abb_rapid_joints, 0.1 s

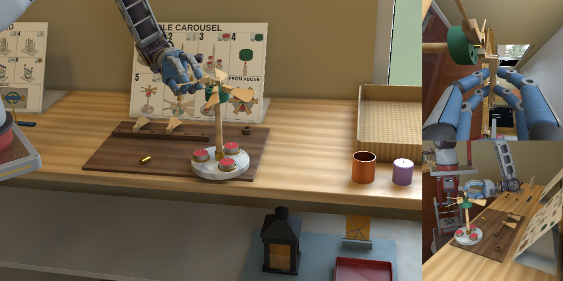R joints -27 67 89 -58 100 159, 645 27 251, -11 -99 -5, 1 -6 100, 9, tips 18 -11 147, 18 14 147, -18 8 146, -18 -8 147. Torso joints 600. Base. Camera 59 -1078 731, 44 77 -45, 85 -52 -7
MoveAbsJ [-27.5,66.8,88.8,-57.6,100.3,158.8], vmax, fine, tool0;
g_MoveTo 9.3;
Set_thumb [18.5,-11.4,146.9];
Set_index [18.4,13.9,147.2];
Set_middle [-18.4,8.3,146.3];
Set_ring [-18.4,-7.8,146.6];
Set_torso [599.5];
Set_base [0.0,0.0,0.0];

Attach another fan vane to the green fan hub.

MoveAbsJ [-27.4,67.0,88.7,-57.7,100.2,158.9], vmax, fine, tool0;
g_MoveTo 0.0;
Set_thumb [18.4,-4.1,144.2];
Set_index [18.4,2.5,143.2];
Set_middle [-18.4,0.8,143.4];
Set_ring [-18.4,-1.6,144.2];
